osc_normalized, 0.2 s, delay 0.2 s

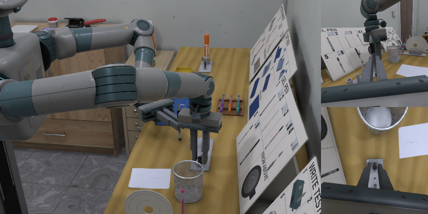R 674 -87 38, 0 0 -100, -96 28 0, 23. L 604 8 106, 63 -78 -1, -78 -63 1, 10. Base. Camera 688 -1250 828, -10 88 -46, 99 9 -4

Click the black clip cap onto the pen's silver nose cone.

[0.000, 0.000, 0.000, 0.000, 0.000, 0.000, 1.00, 0.000, 0.000, 0.000, 0.000, 0.000, 0.000, 1.00, 0.000, 0.000, 0.000]
